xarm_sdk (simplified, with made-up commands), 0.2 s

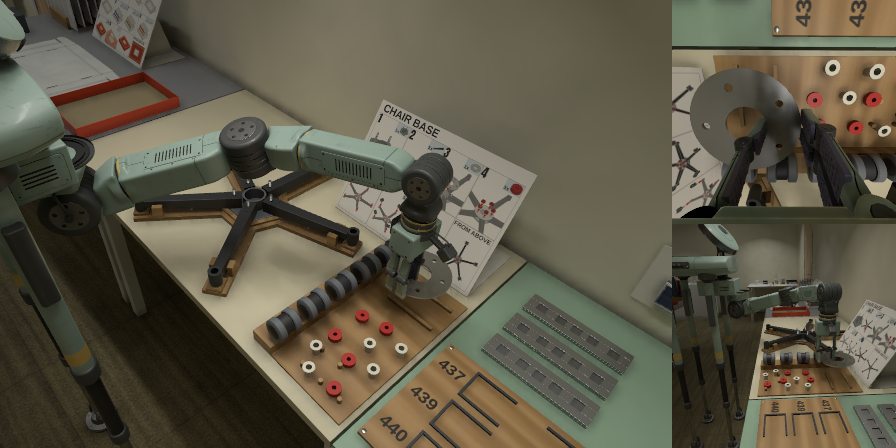R 633 -531 110, 0 0 -100, -100 1 0, 41. Base. Camera 40 -884 828, 55 51 -66, 72 -70 6
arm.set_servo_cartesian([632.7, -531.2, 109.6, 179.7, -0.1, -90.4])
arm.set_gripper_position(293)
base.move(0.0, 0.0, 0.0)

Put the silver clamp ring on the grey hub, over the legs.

arm.set_servo_cartesian([627.0, -476.0, 123.6, 179.9, 0.0, -90.4])
arm.set_gripper_position(254)
base.move(0.0, 0.1, 0.0)
